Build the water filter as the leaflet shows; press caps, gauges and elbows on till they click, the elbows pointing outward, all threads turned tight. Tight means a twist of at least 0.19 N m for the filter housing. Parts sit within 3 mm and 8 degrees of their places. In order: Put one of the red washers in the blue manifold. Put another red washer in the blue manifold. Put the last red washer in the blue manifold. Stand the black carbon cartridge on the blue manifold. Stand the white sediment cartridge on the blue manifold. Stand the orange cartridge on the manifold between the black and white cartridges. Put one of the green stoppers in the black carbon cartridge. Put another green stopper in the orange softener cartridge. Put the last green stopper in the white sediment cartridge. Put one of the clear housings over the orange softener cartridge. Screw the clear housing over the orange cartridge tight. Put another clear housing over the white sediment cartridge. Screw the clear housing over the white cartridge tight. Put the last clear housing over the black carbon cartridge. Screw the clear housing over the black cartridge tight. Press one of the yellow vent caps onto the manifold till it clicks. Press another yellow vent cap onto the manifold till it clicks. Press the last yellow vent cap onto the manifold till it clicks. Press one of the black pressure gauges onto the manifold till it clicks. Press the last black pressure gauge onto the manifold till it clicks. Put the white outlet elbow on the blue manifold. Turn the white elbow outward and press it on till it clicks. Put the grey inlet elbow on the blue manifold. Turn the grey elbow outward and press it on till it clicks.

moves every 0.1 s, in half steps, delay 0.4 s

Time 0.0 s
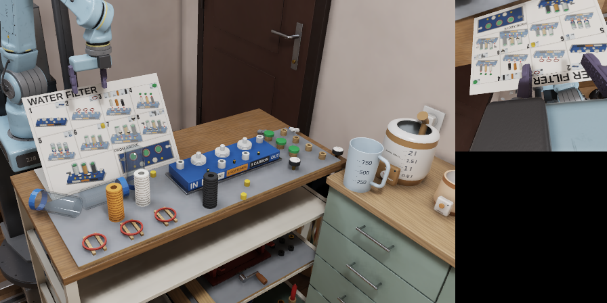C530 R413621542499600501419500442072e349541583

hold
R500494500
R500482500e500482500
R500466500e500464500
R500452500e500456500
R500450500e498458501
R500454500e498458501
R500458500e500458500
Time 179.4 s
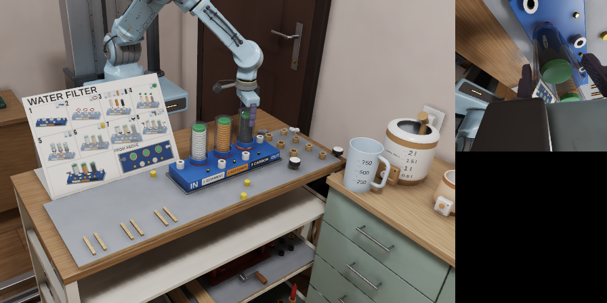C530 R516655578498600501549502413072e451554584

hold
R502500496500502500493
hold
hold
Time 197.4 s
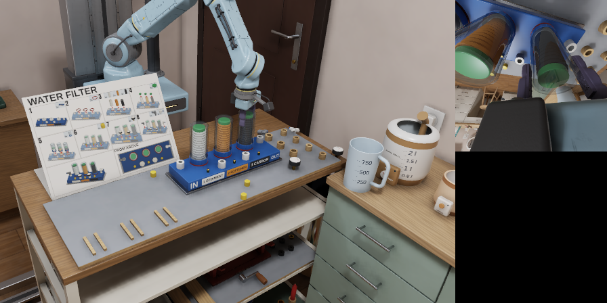C530 R516657564499600501549500587057e478556617

hold
hold
R500500500500500500511
R501500497
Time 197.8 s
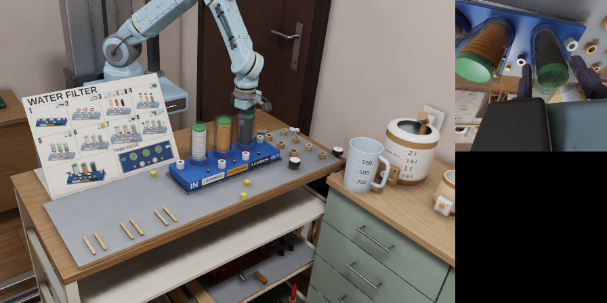C530 R516657565499600501555500584057e479556618

R499498496
R497492495500500500500
R498470497
R496444498500498500463
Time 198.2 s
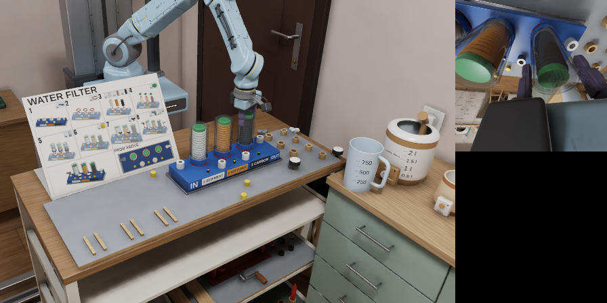C530 R516657564499600501555500584068e479556618

R484418494
R464410483501498502500
R430438465501498504500
R404478451502496506500
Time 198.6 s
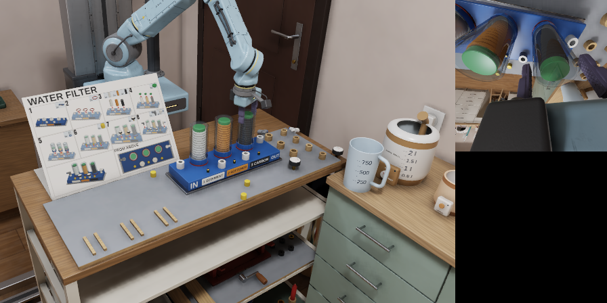C530 R515650564499600501554500584067e476553619

R390504444503496508500
R388518445504494507500
R391524446504494507500
R387524443503494508500
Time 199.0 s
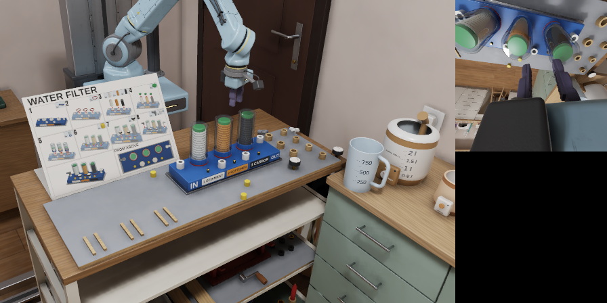C530 R502637557497600501552501585031e466546617

R391526446504494509500
R391532446504494509500
R399546450503494508500
R407562454503494508500
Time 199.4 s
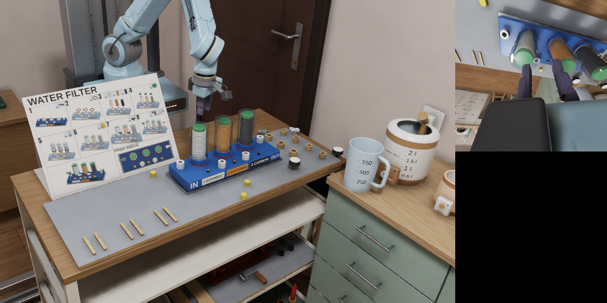C530 R477642545492600504548501588031e460545608

R429586463504494507500e495546428
R450604473504494507500e505558429
R474610486503496505500e517564440
R491602497501498504500e521564452
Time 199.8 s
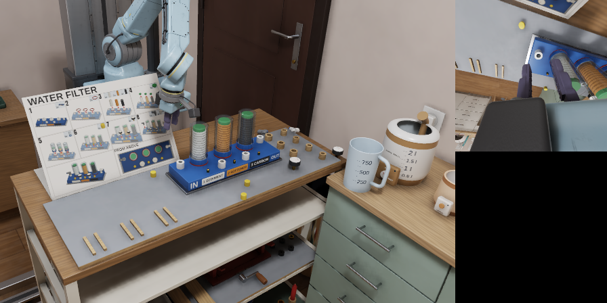C530 R455651534485599506544501590031e457550595

R497580499499498503500
R499554498501498502500
R500526500
hold
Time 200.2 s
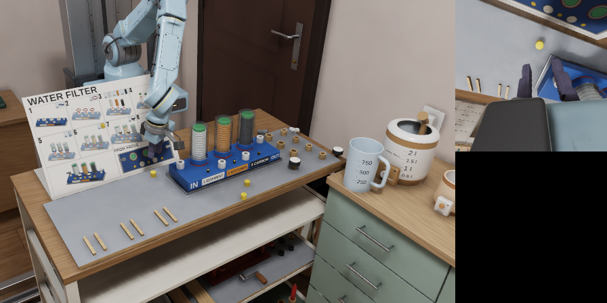C530 R448674531481598509541500591031e459563581

hold
hold
hold
hold
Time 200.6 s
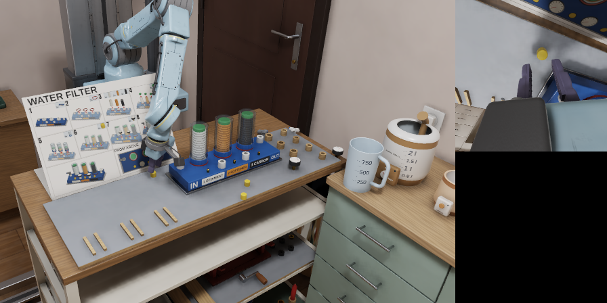C530 R447682531480598509540500592031e461568578

hold
R497514507
R493528512502502499500
R496532512
R499528510500500500469
R500516507
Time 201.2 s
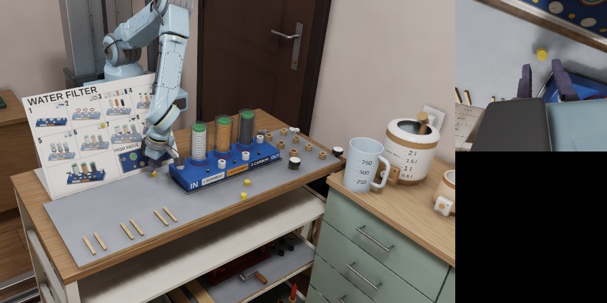C530 R447683531480598509540500591031e461569578

R499506503
hold
hold
hold
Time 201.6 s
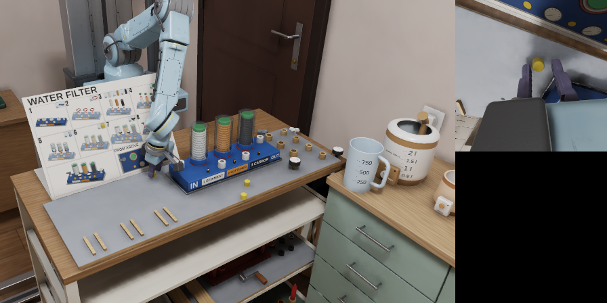C530 R447689533480598509541499591022e462572576

R500494500
R500474500
R503448501
R514418500
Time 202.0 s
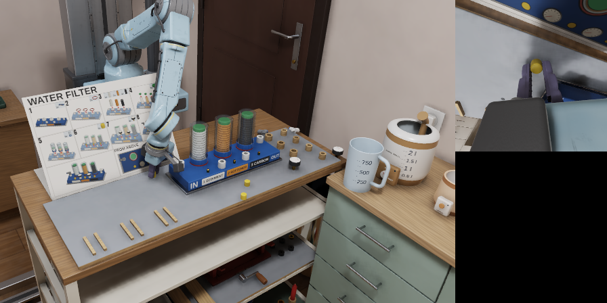C530 R447689533480598509541499591017e462572576

R526402499
R543396495
R558398493
R574408491
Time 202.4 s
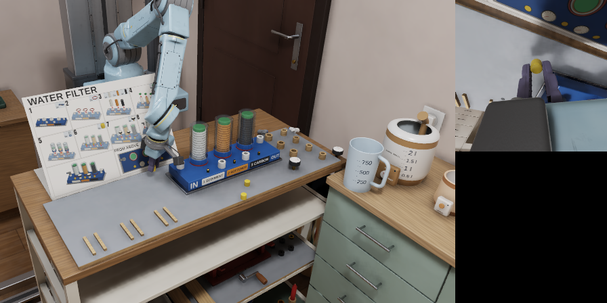C530 R448678533481598509541499591017e461565581

R583418490
R590424490
R594432490
R598464487
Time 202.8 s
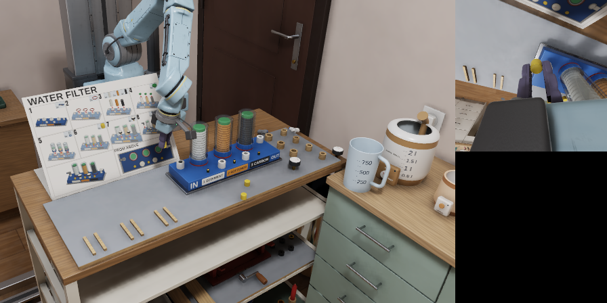C530 R460656532481598509541499591017e461556591

R595508487
R568560490
R534598497e530554473
R512612499
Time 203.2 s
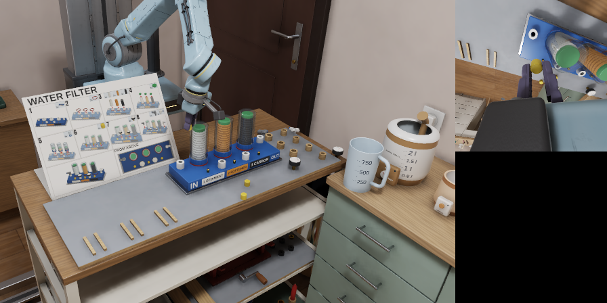C530 R480643529481598509541500591017e467557595

R504604499
R500576500
R499550498
R500526500
